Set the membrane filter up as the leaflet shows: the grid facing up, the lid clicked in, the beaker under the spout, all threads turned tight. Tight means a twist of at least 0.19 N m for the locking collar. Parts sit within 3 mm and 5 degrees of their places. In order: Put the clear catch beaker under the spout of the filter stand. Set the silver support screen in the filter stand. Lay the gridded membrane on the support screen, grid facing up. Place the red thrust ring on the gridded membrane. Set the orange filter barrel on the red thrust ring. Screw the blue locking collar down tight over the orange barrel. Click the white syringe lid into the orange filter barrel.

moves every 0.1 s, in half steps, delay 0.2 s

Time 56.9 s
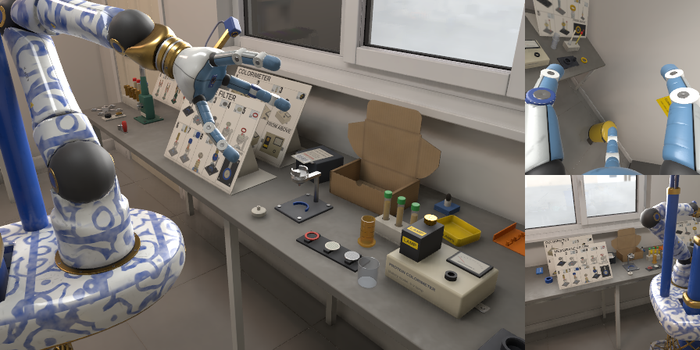C525 R503550420581537455460478411142t500418647i571541647m429541647e387526496

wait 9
R502502501
R510518508504496507500t500506500i495497500m505497500
R523538517508490515500t500512500i490494500m510494500e517474479
R537560526512482522500t500511500i490494500m510494500e531458466
R548578533517476525500t500509499i491495499m509495499e551448458
R557592539519472528500t500506500i491495500m509495500e568440444
R565602544522468530500t500505500i490495500m510495500e582430417
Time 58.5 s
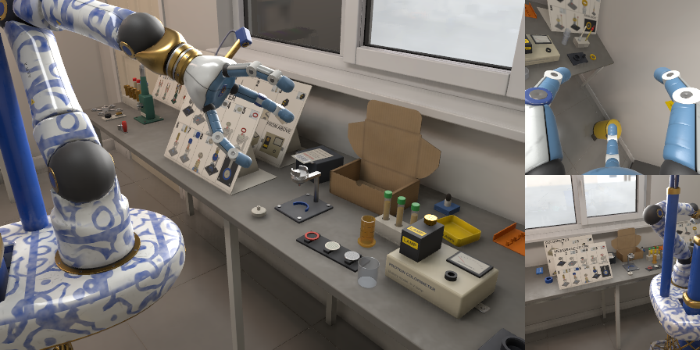C525 R509560424579549465471480407123t500430647i560535647m440535647e393518490

R565606545521466528500t500506500i490494500m510494500e587428385
R565606545518466524500t500507500i490494500m510494500
R564604550514470521500t500508500i490494500m510494500
R565606552511474518500t500508500i490494498m510494498
R563600552506480515500t500508500i496498500m504498500
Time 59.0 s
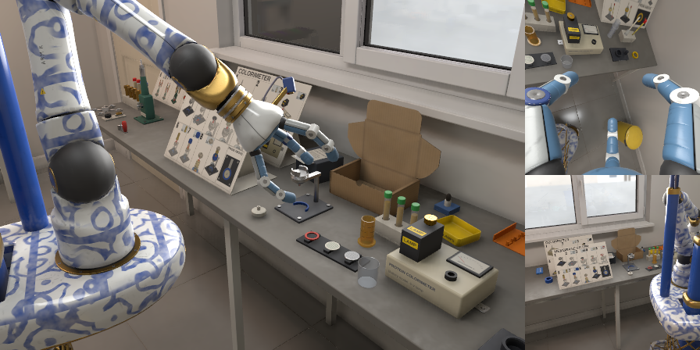C525 R525588437570572496502493400094t500440647i546526647m455526647e417502461

R561592553503482512500t500508500i496498498m504498498
R564590556507480513500t500508500
R568600559513476517500t500501500i496497499m504497499
R569604553519472520500t500508499i488493497m512493497e642570423
R568604549526468520500t500503500i500500499m500500499e635590414
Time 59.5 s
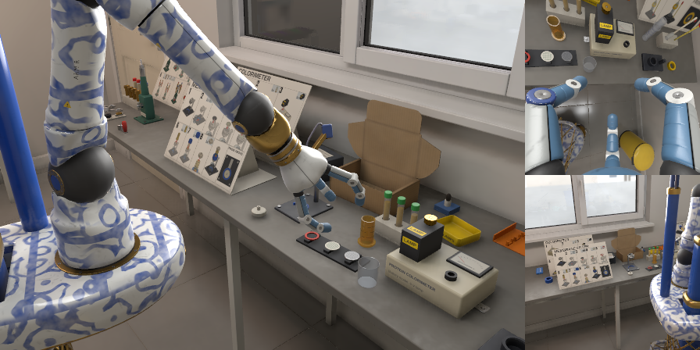C525 R540613452558580513521501402073t500453647i537522645m463522645e451507435

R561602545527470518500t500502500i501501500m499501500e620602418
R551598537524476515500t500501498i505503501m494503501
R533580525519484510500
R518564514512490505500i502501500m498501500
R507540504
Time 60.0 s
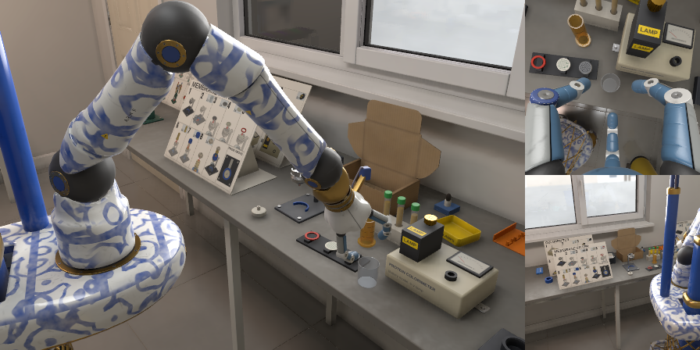C525 R555640465538583542542525413067t500457645i535520644m465520644e480531419

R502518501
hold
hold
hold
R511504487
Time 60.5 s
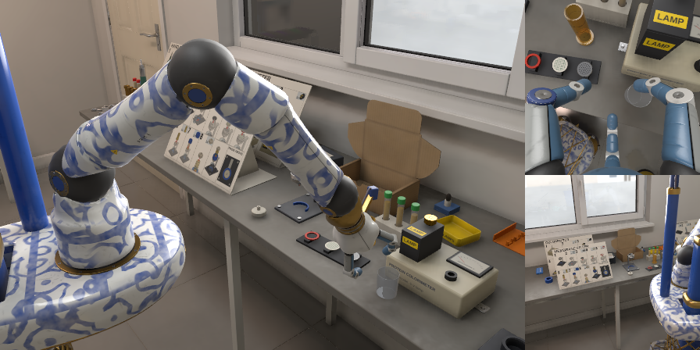C525 R556647466535582546544529415068t500458644i536521644m463521644e483536417

R524510471
R537516458
R540522455
R534532463
R523540476
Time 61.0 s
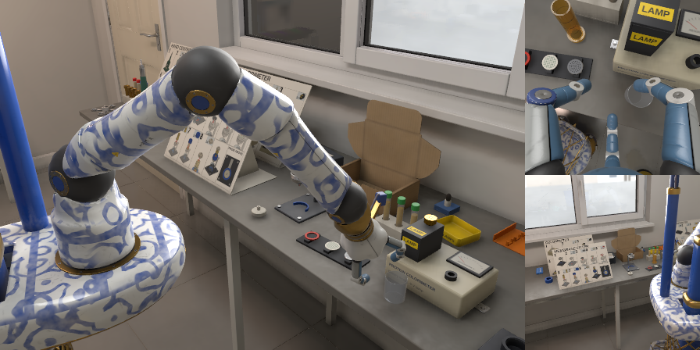C525 R562649460535582546544529415068t500458644i536521644m463521644e486541415

R510540489
R501532498500500498500
R500518498
Ri496501501
hold
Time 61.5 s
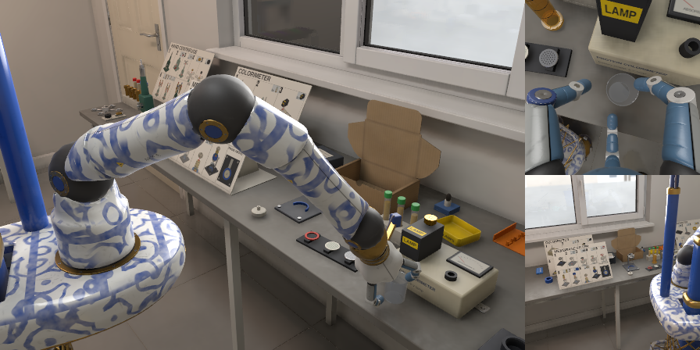C525 R566657455536581546544528415071t500458644i541520644m463521644e489548412

Ri492501501
Ri491501501
R497502505i490501500
R499486504501500504500i489501500
R499464502i489502500
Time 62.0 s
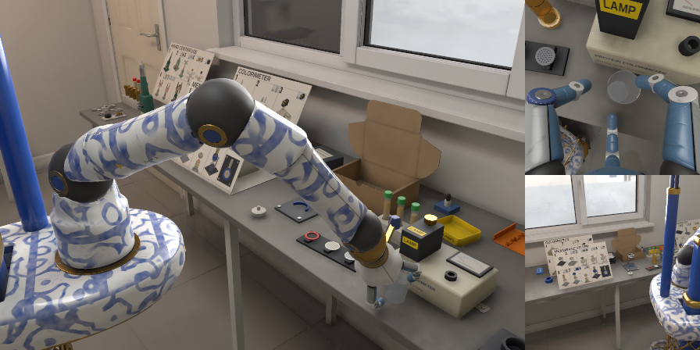C525 R566657455537581546544528415071t500458644i542520644m463521644e489548412

R500444502501500506500i492502500
R502434500i501500500
R513452493i504499500
R521478486i505499500
R517492487
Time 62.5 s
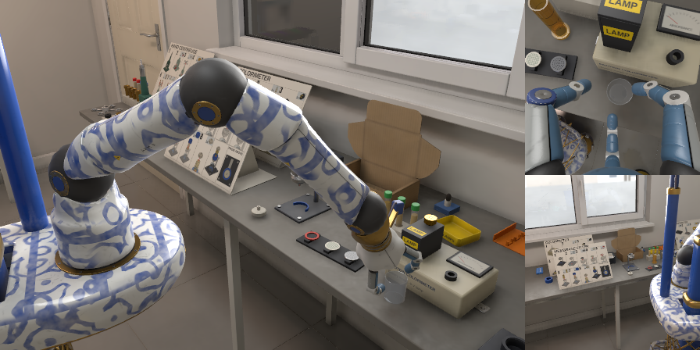C525 R567646455535582546543530415066t500458644i532522644m463521644e486540416

hold
Ri501500500
hold
R500504500
R498518500
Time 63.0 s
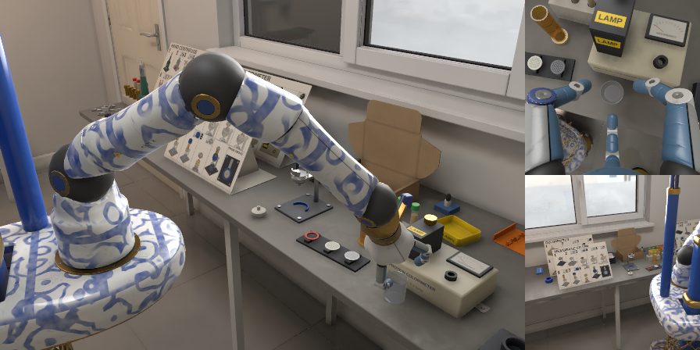C525 R569644454534582546543530415068t500458644i536521644m463521644e486540417

R494536500500498498500
R494550500
R495554497
R498548499
R498536499
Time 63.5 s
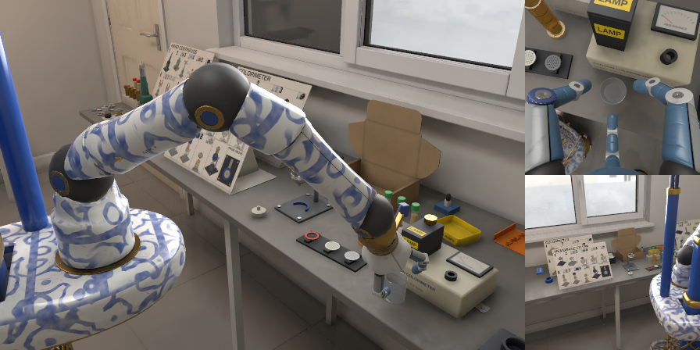C525 R568652454534581547545530415068t500458644i536521644m463521644e489547414

R498520500
hold
R500500500
hold
Rt500506502i495497502m505497502
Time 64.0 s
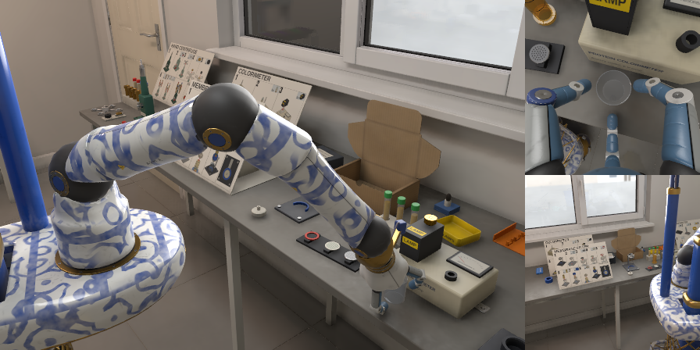C525 R568659453535581547544530415068t500458644i536521644m463521644e490550412

Rt500509502
Rt500509502i494496502m506497502
Ri495497501m504498501
hold
Rt500503499i494496499
Rt500504499i491494499
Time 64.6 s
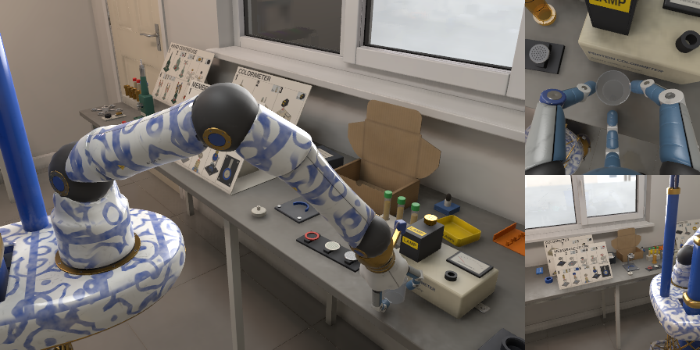C525 R568659453535581547544529415053t500467647i531518647m470517647e490550413

Rt500505499i490493498
Rt500506498i490492497
Rt500507498i490491496
Rt500508497
hold
hold
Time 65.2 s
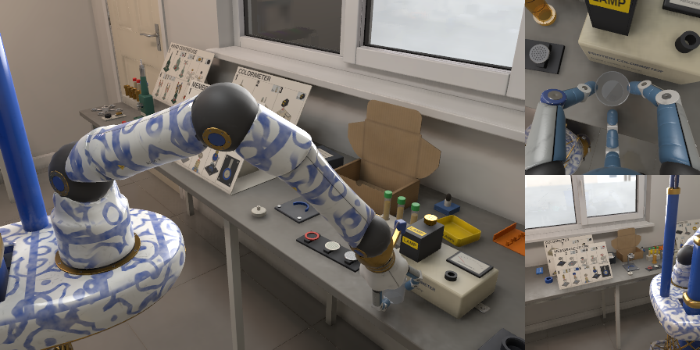C525 R568659453535581547544529415051t500467647i528517647m470517647e490550412

R498482500
R496462499
R490442501
R482430502498498500500
R469424518498494500500
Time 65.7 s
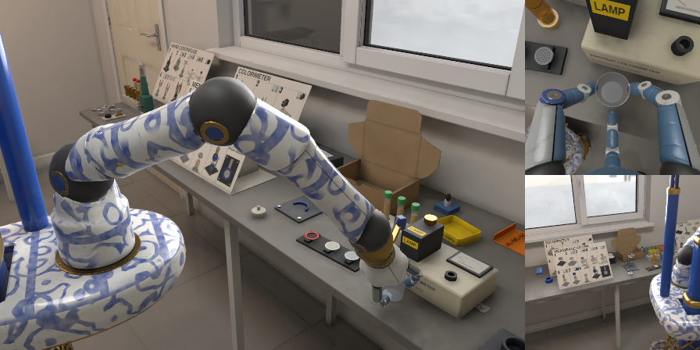C525 R567654453535581546544529415050t500467646i527518647m470517647e487544414

R458424537500488500500
R450432562500484502500
R442442583499480502500
R441450600499478502500
R441456610500476500500e478464536
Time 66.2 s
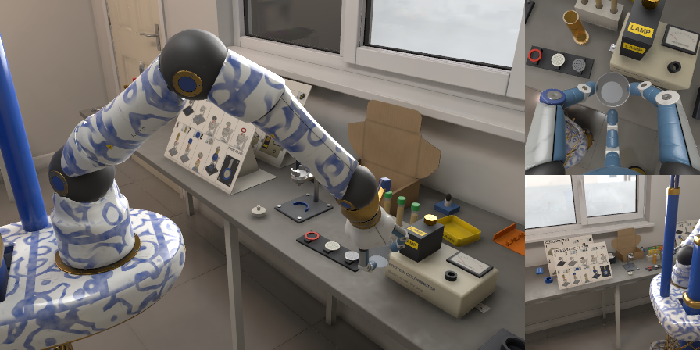C525 R557635463530582548552528419050t500467646i527518647m470517647e478528421

R444464615502476500500
R445468619504476501500
R446476621504478501500
R443484619502478500500
R439494618502478500500
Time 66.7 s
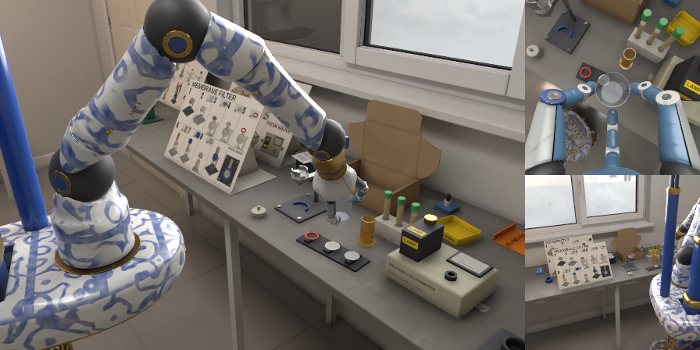C525 R541625492520582554567529432050t500467646i527518647m470517647e474520432

R438506615500480500500
R446520596500482500500
R456532577500486500500
R471540549500492500500
R484540525500496500500
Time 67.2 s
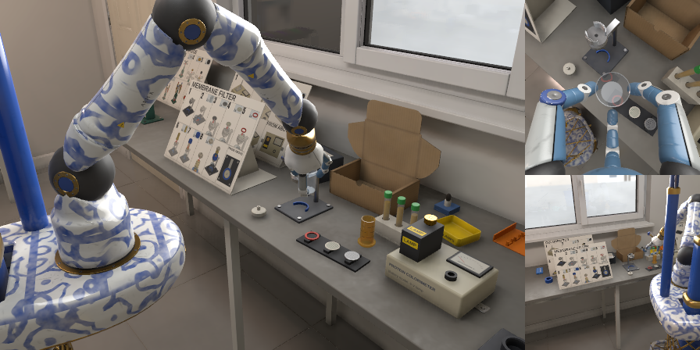C525 R526627521510582557578528445050t500467646i527518647m470517647e476521444

R494526508
R499510502
hold
hold
R501520514501500498500
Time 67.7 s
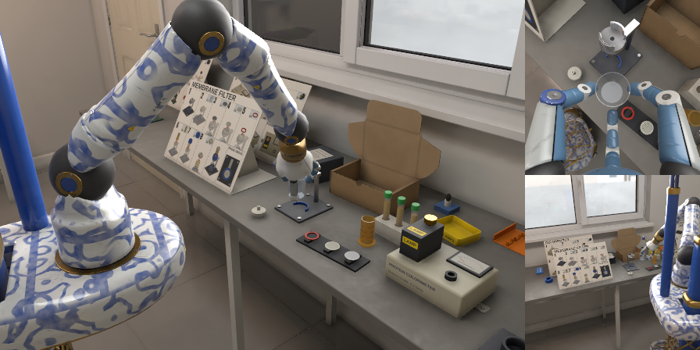C525 R522633526509582557580528447050t500467646i527518647m470517647e480525446

R502544531
R502566543501500496500
R503576545501500496500
R502576539
R502566534501500498500
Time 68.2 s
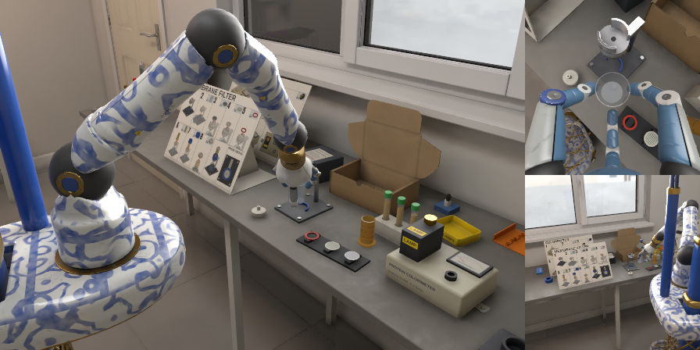C525 R523644532510581558581527447050t500467646i527518647m470517647e489534450

R500542539
R497520546
R504506549
R513502542
R516502531
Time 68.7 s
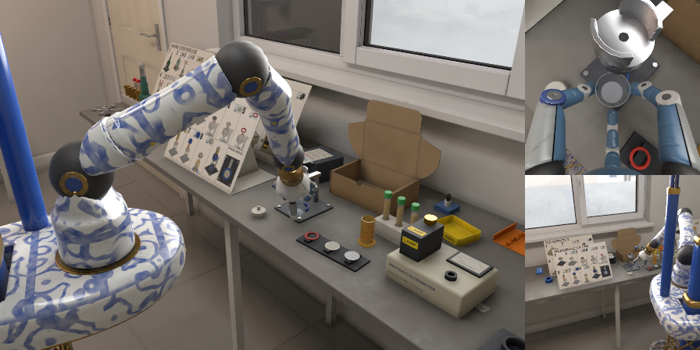C525 R523656543511581558581527448050t500467646i527518647m470517647e494544459

R513506517
hold
R502502501
hold
hold
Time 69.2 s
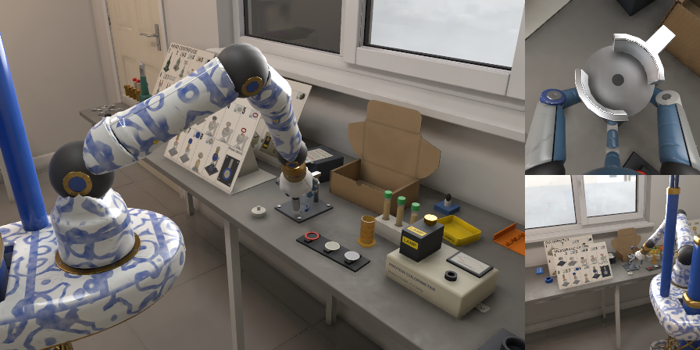C525 R526657549511581558581527448050t500467646i527518647m470517647e494546464

Rt500489500i509505500
Rt500484500i510506501
Rt500483500i511507501
Rt500488500i511506500
Rt500497500i508503499
Rt500502500i504501499
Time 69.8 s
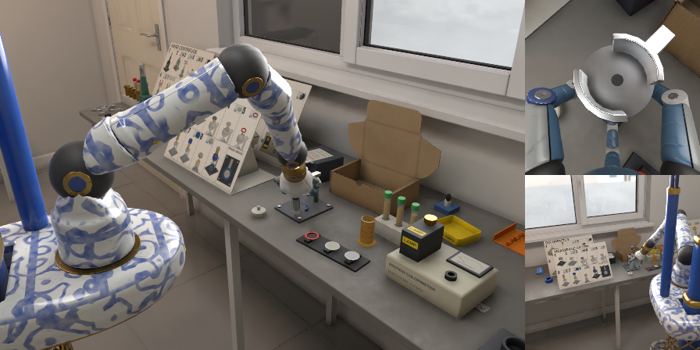C525 R526657549511581558581527448071t500449646i538524647m470517647e494546464

Ri501499499
Ri500499500
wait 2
Rt500496500i504502500m484509500
Rt500490500i509505500m479512500
Rt500485500i513507500m477513500
Rt500485500i515508500m478513499
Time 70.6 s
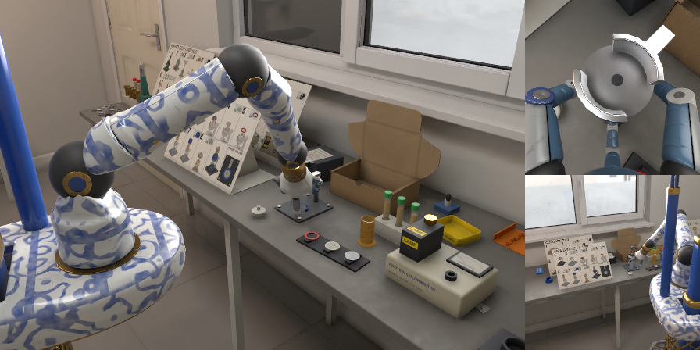C525 R526657549511581558581527448081t500449646i544526647m463521647e494546464

Rt500483500i514508500m472517498
Rt500482500i512507500m463522494
Rt500490501i512507500m462524492
Rt500496501m460525488
Rt500498500m457527483
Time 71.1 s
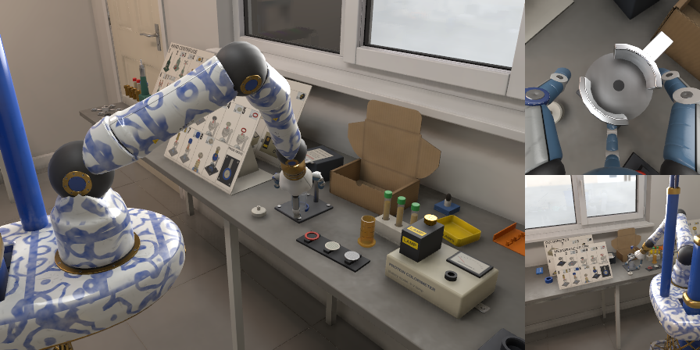C525 R526655550511580558581527448122t500421647i565538647m453526651e493544465

Rt500496499m455528480
Rm453529477
R499514486t500509500i495497500m477515491
R495504472t500514500i490494500m486509492
R494488458t500513499i491495499m486508492
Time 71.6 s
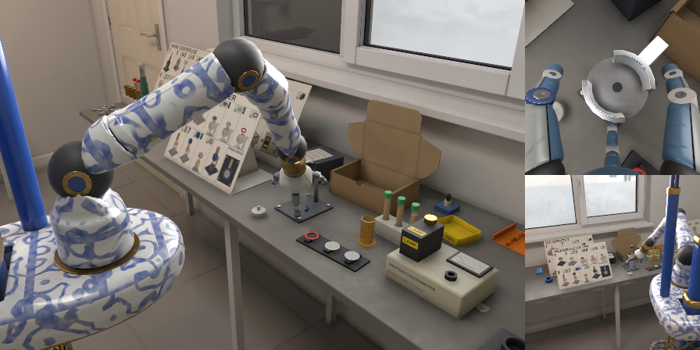C525 R526654550511581558581526447132t500417647i571541647m451528655e492543465

R492470451t500511499i492495499m489506495
R493458456t500509500i491495499m502499497
R494450458500500500500t500509500i490494500m508495499
R500440452496502499500t500508500i490494500m509495500
R510432442489506499500t500506500i489494500m511494500
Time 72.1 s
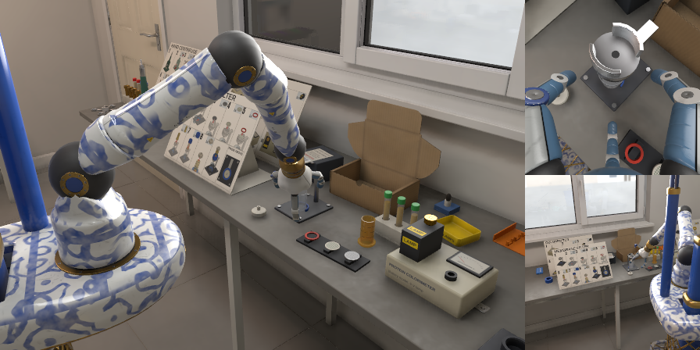C525 R524648540512581558581526447110t500438647i556532647m446531647e489536454

R525436434484510496500t500505500i490494500m510494500
R539448433478514493500t500505500i490494499m510494498
R554468429473518490500t500507500i490494495m510494493
R568482427470522489500t500508500i489494491m510494490
R573498422471528493500t500509498i494497494m505497494
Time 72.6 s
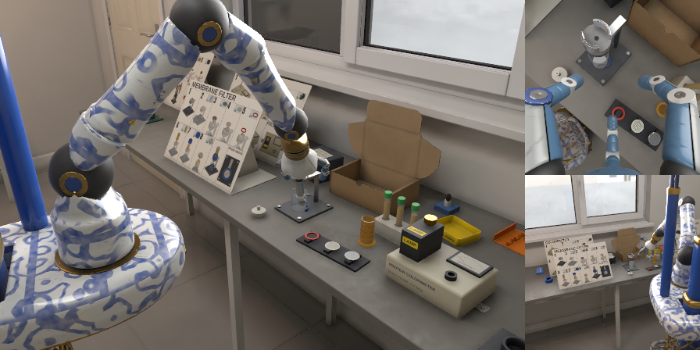C525 R530633523519587546577516438080t500447646i540523646m461522645e474520458

R569516423479530497500t500511493i496498494m503498495
R564536428485532500500t500511490i498499496
R559552432489530505500t500507498i494497498m506497497
R547554443488526511500t500499501i499500499m500500499
R537548458484518517500t500501497
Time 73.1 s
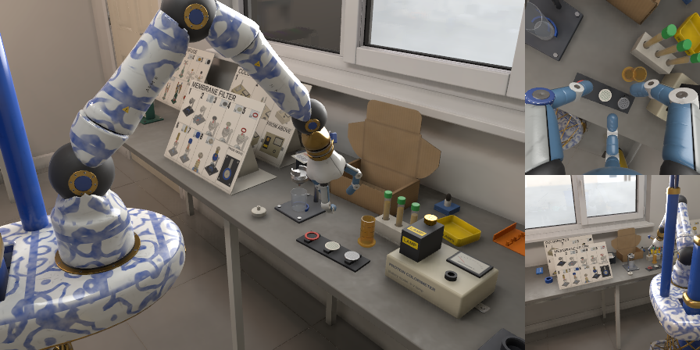C525 R548637503530592523559501420054t500464638i530517636m470517636e476524468

R524542473480508517500t500505497i496497498m504498498
R516544483476502518500t500510496i489493494m511494495
R512546489480500517500t500500498i502501500m499501501
R507548494486500512500
R503538495i507504503
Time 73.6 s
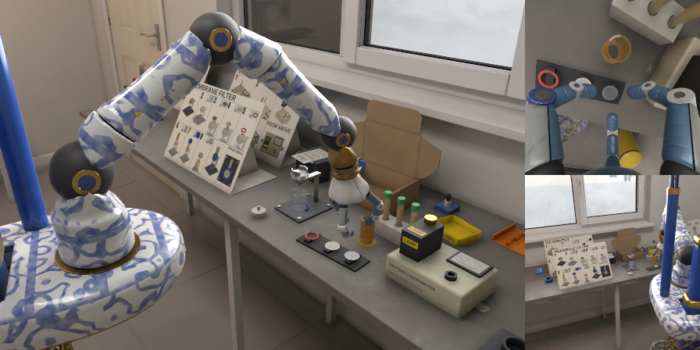C525 R556650494517598505551495414038t500471636i522513632m477513632e484538478

R500518500498500500500
hold
hold
hold
R502512491
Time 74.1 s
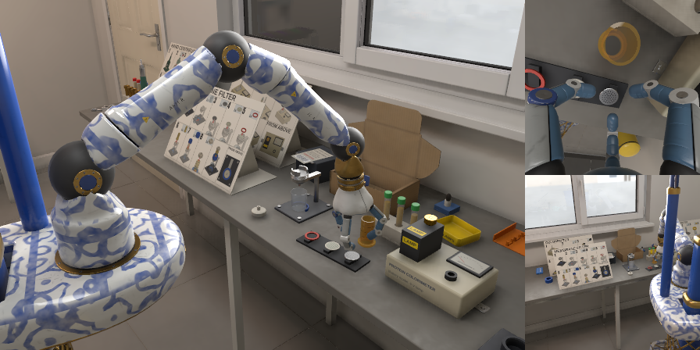C525 R556656493513599500551493414052t500466635i529517635m471517635e486543480

R506526482500498500500
R506536482
R505536486
R502530493500500498500
R501522496
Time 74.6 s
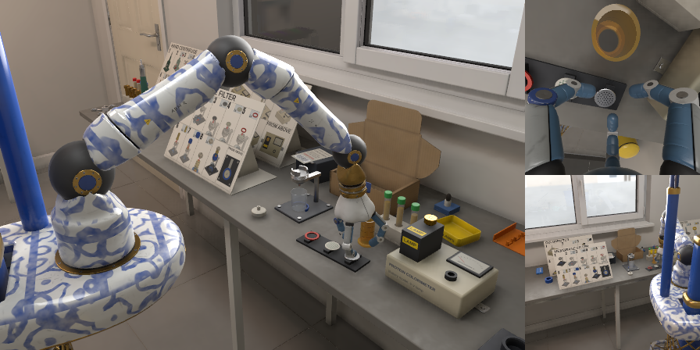C525 R557662491513599501552494415052t500466635i529517635m471517635e489546479

R500512500
hold
hold
hold
Rt500506497i496497497m504497497
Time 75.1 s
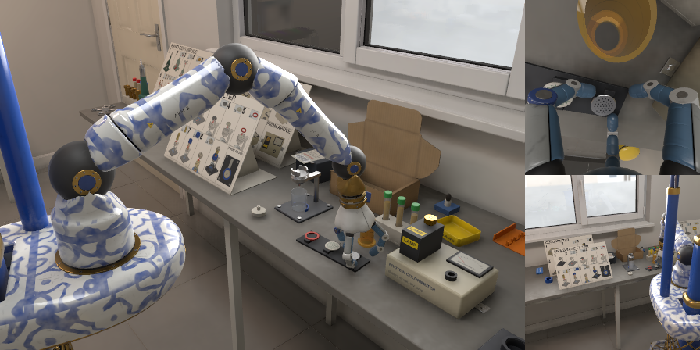C525 R558666490514599500552493415052t500466635i529517635m471517635e490548479

Ri492495497m508495497
Ri497498498m503498498
Ri497498499m503498499
Rt500496502
Rt500497502i497499499m503498499
Rt500498500
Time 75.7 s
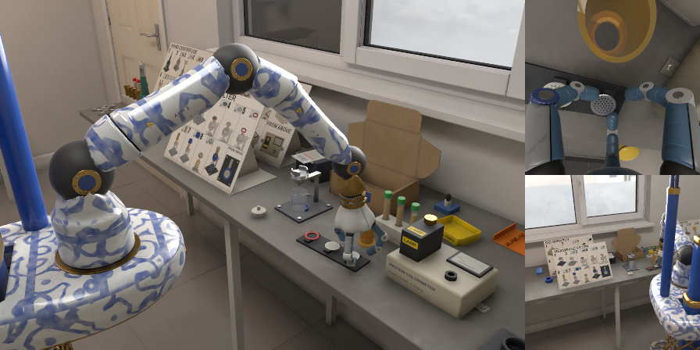C525 R558666490514599500552493415040t500470633i523513633m476514633e490548479

Rt500500499i498499499m502499499
Rt500501499
Rt500501499
Rm501499500
hold
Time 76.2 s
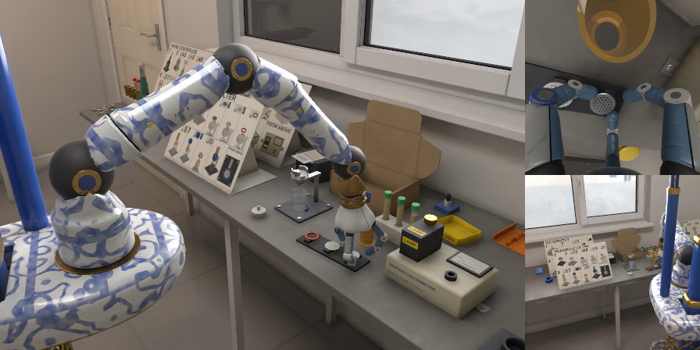C525 R558666490514599500552493415038t500469633i521512631m479513632e490548479

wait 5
Rm501499499
hold
hold
hold
Rm500500501
Rt500499501i501501500m499501500
Rt500498503i502501500m498501500
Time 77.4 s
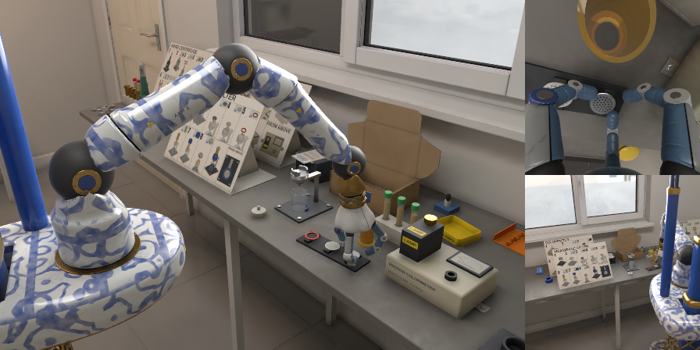C525 R558666490514599500552493415037t500469633i521512631m479512632e490548479

Ri503502500m497501500
Rt500497504i503502500m497502500
Rt500499502i506503503m494503503
Rt500499500i506503503m494503503
Rt500501498
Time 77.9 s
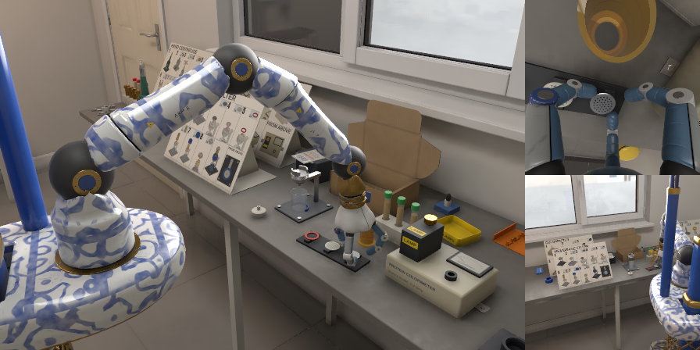C525 R558666490514599500552493415044t500466637i524514632m476514632e490548479

Ri502501501
Ri501501501
hold
Rt500499500
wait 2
R499496502
R499494504
